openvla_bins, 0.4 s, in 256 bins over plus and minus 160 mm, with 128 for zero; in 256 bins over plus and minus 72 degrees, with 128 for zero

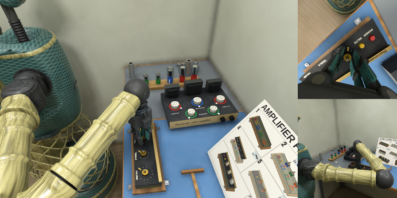R -28 151 783, 5 77 64, 77 -44 46, 27. Base. Camera 685, -5 -76 -64

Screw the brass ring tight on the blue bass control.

128 128 128 124 67 77 61 128 128 128
